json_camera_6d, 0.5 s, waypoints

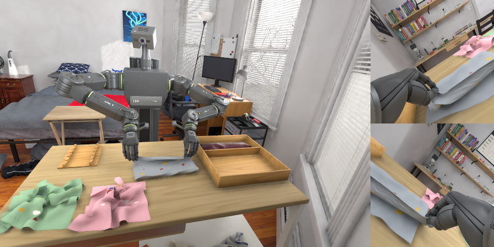R -215 150 799, 7 100 6, 26 4 -96, 0, tips 11 36 104, 18 42 106, 3 39 106, -11 39 102, -24 40 92. L 4 145 859, -20 98 -1, -27 -5 96, 0, tips 15 -44 101, 20 -50 107, 3 -40 103, -11 -39 102, -23 -41 92. Base. Camera 499, 8 -93 -37
{"right": {"position": [-0.215, 0.150, 0.799], "rotation": [0.963, -0.085, 0.255, 0.259, 0.043, -0.965], "gripper": 0.000, "thumb": [0.011, 0.036, 0.104], "index": [0.018, 0.042, 0.106], "middle": [0.003, 0.039, 0.106], "ring": [-0.011, 0.039, 0.102], "little": [-0.024, 0.040, 0.092]}, "left": {"position": [0.004, 0.145, 0.859], "rotation": [-0.944, -0.191, -0.269, -0.265, -0.047, 0.963], "gripper": 0.000, "thumb": [0.015, -0.044, 0.101], "index": [0.020, -0.050, 0.107], "middle": [0.003, -0.040, 0.103], "ring": [-0.011, -0.039, 0.102], "little": [-0.023, -0.041, 0.092]}, "base": [0.000, 0.000, 0.000]}

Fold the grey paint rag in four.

{"right": {"position": [-0.215, 0.144, 0.799], "rotation": [0.963, -0.086, 0.255, 0.259, 0.040, -0.965], "gripper": 0.000, "thumb": [0.019, 0.073, 0.077], "index": [0.015, 0.018, 0.093], "middle": [0.005, 0.026, 0.098], "ring": [-0.011, 0.039, 0.102], "little": [-0.024, 0.040, 0.092]}, "left": {"position": [0.004, 0.139, 0.858], "rotation": [-0.942, -0.204, -0.265, -0.262, -0.044, 0.964], "gripper": 0.000, "thumb": [0.019, -0.070, 0.082], "index": [0.016, -0.024, 0.093], "middle": [0.004, -0.035, 0.100], "ring": [-0.011, -0.039, 0.102], "little": [-0.023, -0.041, 0.092]}, "base": [0.000, 0.000, 0.000]}
